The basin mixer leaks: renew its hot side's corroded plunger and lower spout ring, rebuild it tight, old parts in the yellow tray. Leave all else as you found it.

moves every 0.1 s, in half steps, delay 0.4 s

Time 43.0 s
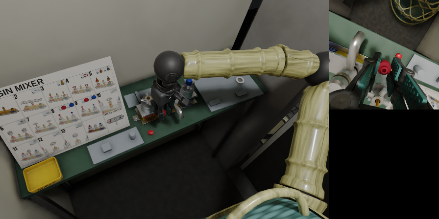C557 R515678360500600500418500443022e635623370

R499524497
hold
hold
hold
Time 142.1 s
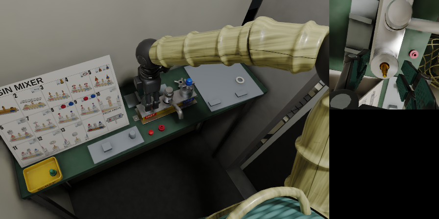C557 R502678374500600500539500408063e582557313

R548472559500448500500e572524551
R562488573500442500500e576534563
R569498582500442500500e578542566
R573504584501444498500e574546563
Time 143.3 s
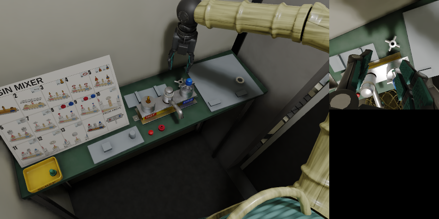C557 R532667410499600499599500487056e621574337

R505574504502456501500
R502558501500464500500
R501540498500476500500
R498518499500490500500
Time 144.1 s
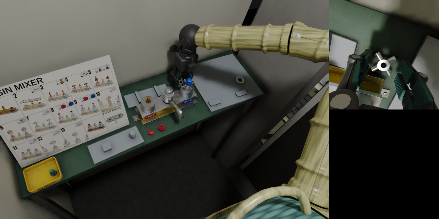C557 R537696416500600500588500548056e629593354

R499520497
R499524497
R500522500
R500514500e502510505
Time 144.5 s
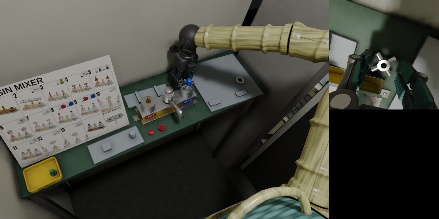C557 R537697416500600500588500547056e629593354

hold
hold
R498498499500500500481
hold
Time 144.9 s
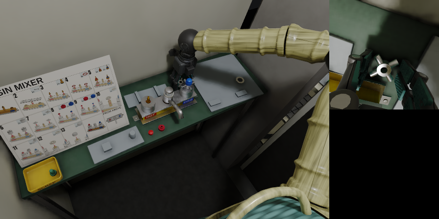C557 R537701415500600499588500547056e628595355

hold
hold
hold
hold
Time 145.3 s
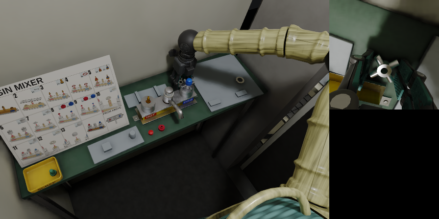C557 R536701415500600499588500547046e628595355

R500492500
R500482500
R500470500
R498460499500494500500
R499436497500464500500e521496491
R497412497500430500500e533504493
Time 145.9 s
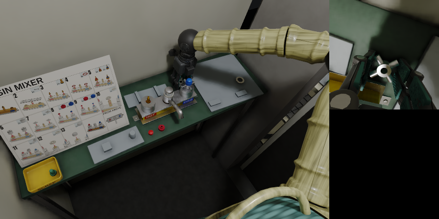C557 R537700416500600499588500547046e628595355

R494398493500412500500e533506493
R489398489500408500500e524504494
R481400482500408500500e515502495
R475410471500412500500e505500498
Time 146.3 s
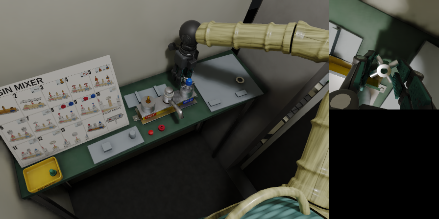C557 R536686415500600500571500570046e633593352

R467432462500422500500e497500501
R460458455500430500500e490500505
R451488443500432500500e484504509
R442506433500430500500e479510516
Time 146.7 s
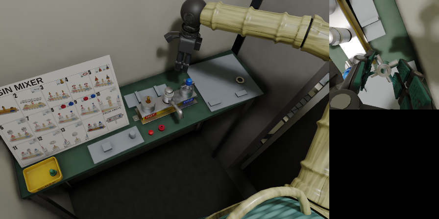C557 R534666412500600500518500598046e636594351

R436516426500428500500e473512520
R431520422498424499500e468512522
R432524420498424499500e463514524
R434526421499422502500e461518524
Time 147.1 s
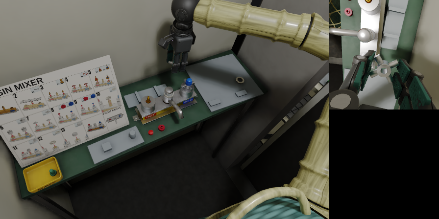C557 R524659401500600500463500593046e635594352

R442528433499430502500e463520524
R457530449499444502500
R475534471497466501500
R491532490498486499500
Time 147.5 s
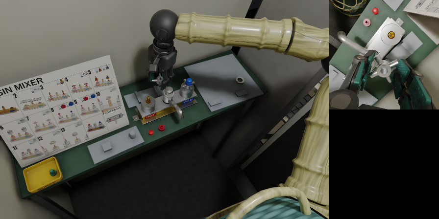C557 R509664383501600500417500557046e627596357

R500520500
hold
hold
hold
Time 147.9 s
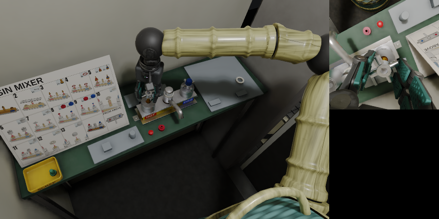C557 R501672374501600500403501524046e620601362

R500508500
R500516500
R500516500
R500512500
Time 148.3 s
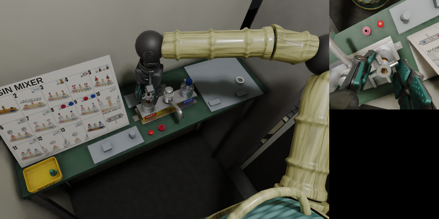C557 R502672374501600500403501523046e620601362

hold
R500504500
hold
hold
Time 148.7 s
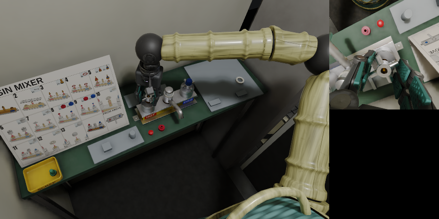C557 R502675374501600500403501524046e620602362

R498504499
R498506499
R500510500e502510505
R500514500
R499516502
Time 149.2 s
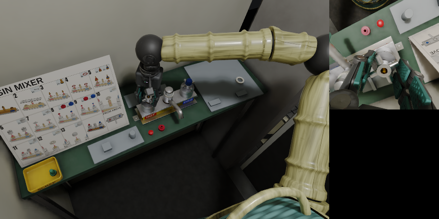C557 R502676374500600500403501524046e620602362

R500516500
R498514499
hold
R500514500499500502500
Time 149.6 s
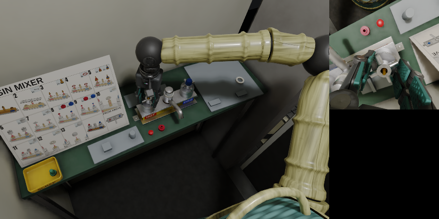C557 R502678374500600500403501524046e620603363

hold
hold
R498508499
R498502499500500500510
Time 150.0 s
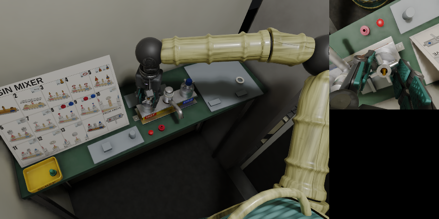C557 R502678374501600500403500524046e620603363

R498500499500500500508
R500498500
hold
R500496500
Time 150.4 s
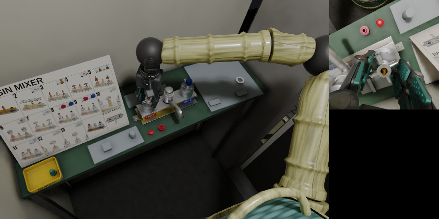C557 R502678374500600500403500524050e620603363

R498484499
R498466499
R501448498500492500500e505488493
R503436497500486500500e507490492
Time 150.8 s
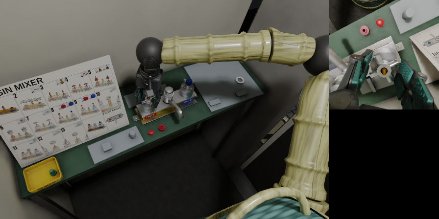C557 R502678374500600500403500524054e620603363

R507438492500482500500e511490489
R513450482500478500483
R521474472500478500500
R530498466500478500500
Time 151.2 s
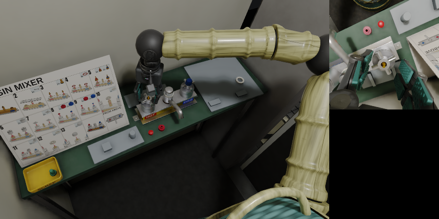C557 R502669374500600500402500520054e621601362

R537524460498476499500
R539542455498476499500e538524506
R533558459500476500500e532530512
R525568469500476500500e522532515
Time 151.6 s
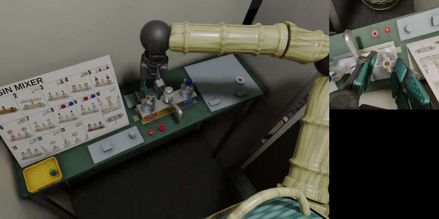C557 R506661369500600500400500504037e625599359

R516574480498478499500e513534518
R511574487498478499500e505536519
R505574491500478500500e500538522
R505570493500478500500e498536521
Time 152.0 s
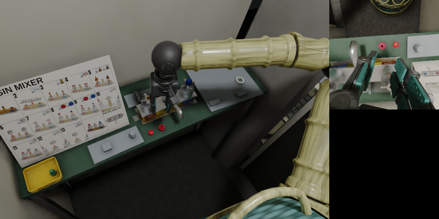C557 R513671361500600500401500485037e633604360

R503560497500482500500e498530516
R501544498500486500500e497524514
R499522497
hold
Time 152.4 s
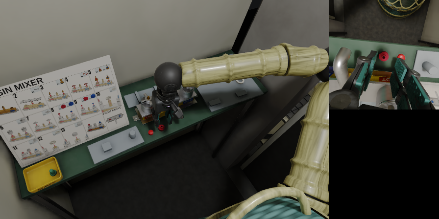C557 R516688358500600500405500468037e635612364

R500500500
hold
hold
hold
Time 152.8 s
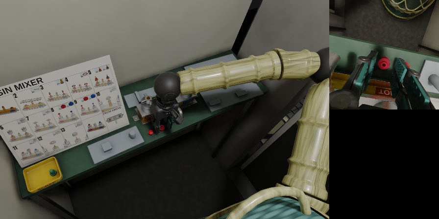C557 R516696358500600500408500460037e634617367

R498510499
R500520500
R500524500
R500522500
R499512497
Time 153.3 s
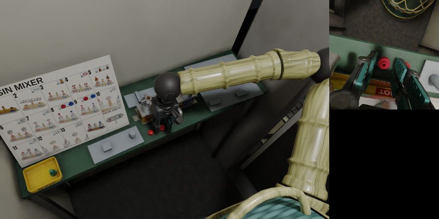C557 R516696358500600500408500461037e634617367

hold
R500500500
R500500500500500500475
hold
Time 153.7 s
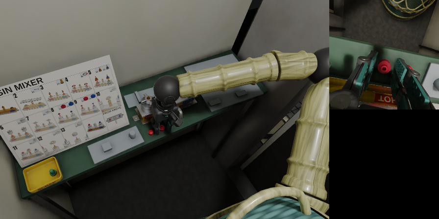C557 R516701358500600500408500461037e633618368

hold
hold
hold
hold
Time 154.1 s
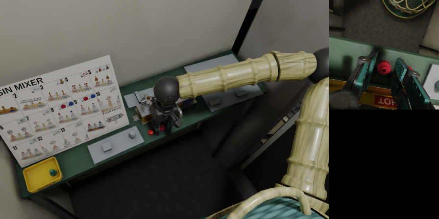C557 R516701358500600500408500461023e633618368

R500492500
R500480500500498500500
R497452501500490500500e505488491
R497424503500484500500e507482488
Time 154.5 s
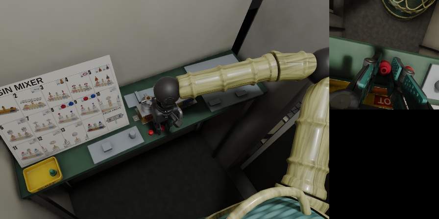C557 R516701358500600500408500461022e633618368

R493410506500480500500e503476486
R489408513500476500500e497474486
R481414523501478498500e486476491
R473424530501480498500e475480497
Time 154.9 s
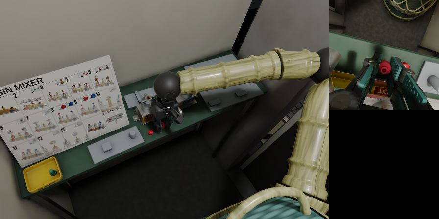C557 R516691358500600500411500454022e635615366

R463442541500478500500e466490506
R456458547500478500500e457496511
R459480546500482500500e458504514
R463496540502484501500
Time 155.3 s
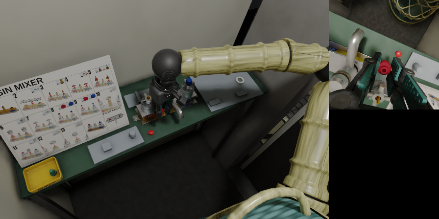C557 R513674362500600500419500442022e634611365

R477512526502488501500
R489520513502492501500
R496516505502496501500
R498506499500498500500
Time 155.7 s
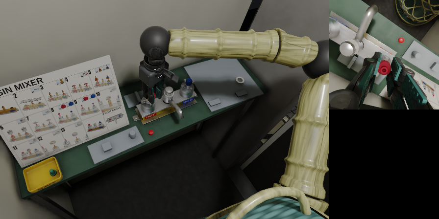C557 R504666372500600499429500430022e625610367

hold
hold
R500508500
R500518500
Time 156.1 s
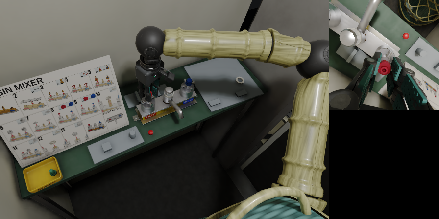C557 R502669374500600500433500426022e622612368

R500520500
R500516500
R500508500
hold
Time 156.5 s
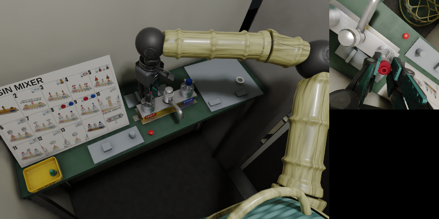C557 R502670374500600500433500426022e622612368

hold
R500504500500544500500e500490494
R500504500500588500500
R500506500500604500500e498462478
R500506500500608500500e496462477
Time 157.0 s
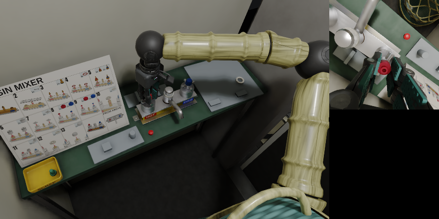C557 R502673374500600500433500426022e622613369

R500506500500610500500
R500506500500610500500e492454471
R500506500500610500500
R500506500500608500500e486454469
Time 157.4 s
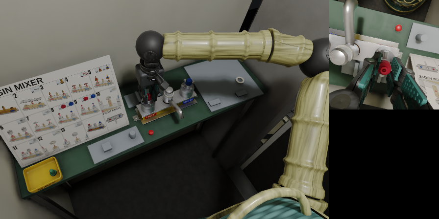C557 R502673374500600500402500480022e621606364

R500506500501610498500
R500506500500610500500e482452463
R500506500500610500500
R500506500498610499500e473448458
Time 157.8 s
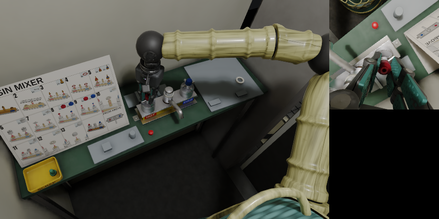C557 R502673374500600500419500559022e619595357

R500506500498610499500
R500506500498612499500e467448451
R500506500498610499500
R500506500498608499500e459450446
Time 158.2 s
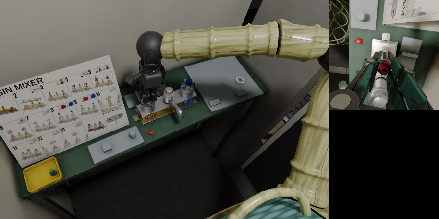C557 R502673374500600500489500599022e615583348

R500506500498608499500
R500506500498610499500e450454440
R500506500498610499500
R500506500500610500500e440458434
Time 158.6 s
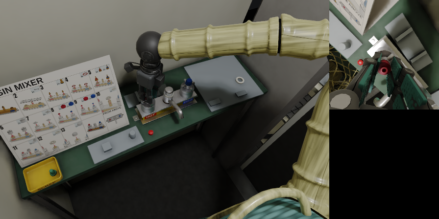C557 R502673374500600500558500581022e609574339

R500506500500610500500
R500506500500610500500
R500506500500608500500e426472431
R500506500500610500500
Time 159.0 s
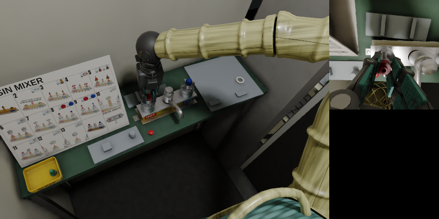C557 R502673374500600500599500512022e598564326

R500506500500610500500e416484427
R500506500500612500500
R500506500498610499500e411496432
R500506500499606497500e414502439
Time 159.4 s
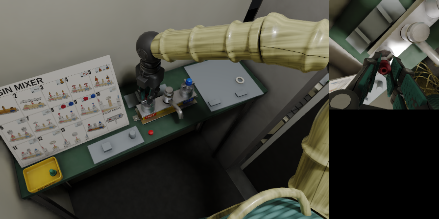C557 R502673374500600500576500435022e584556310

R500506500499568497500
R500506500500524500500
hold
hold
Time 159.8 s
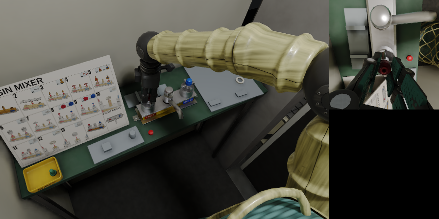C557 R502673374499600500502500400022e566553294

R500502500498498499511
R500500500498486499500
R500500500500448500500
R500498500500412500500
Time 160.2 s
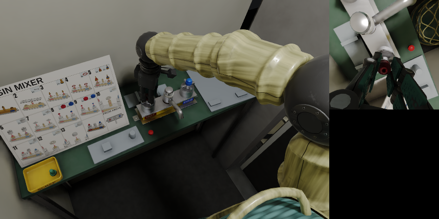C557 R502673374500600500473500404022e559553289

R500500500500396500500e581504567
R497500501500394500500
R500500500500394500500e581516574
R500498500500394500500
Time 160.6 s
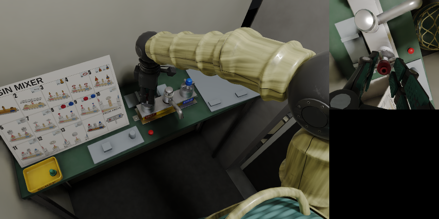C557 R502673374500600500491500400033e563553292

R500500500500394500500e575526574
R498500499500394500500
R500500500500394500500
R500500500500394500500e564544574
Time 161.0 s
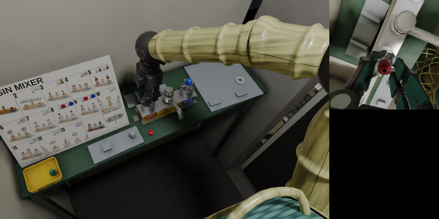C557 R502673374500600500566500425033e581555307

R500500500498396499500
R500502500498394499500
R498500499500392500500e548554564
R499500497499394502500
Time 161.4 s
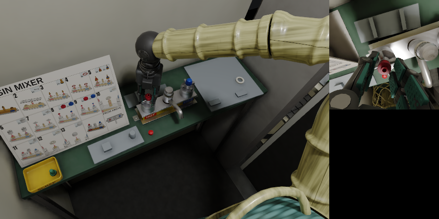C557 R502673374500600501600500507033e600564327

R500502500499394502500
R500500500500394500500e531554553
R498500499500396500500
R500502500500396500500e523554545
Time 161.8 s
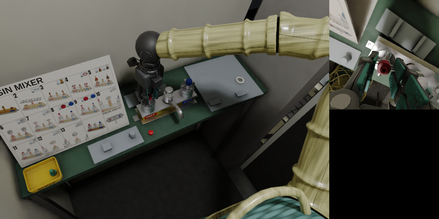C557 R502673374500600500563500578033e610576341

R500500500500394500500
R498500499500394500500e517552541
R499500497500392500500
R500502500500392500500e514550535
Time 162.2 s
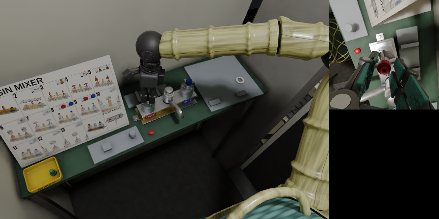C557 R502673374500600500496500600033e615584349

R500500500500392500500
R498500499500394500500e509548531
R499500497500394500500
R500502500500394500500e507546526
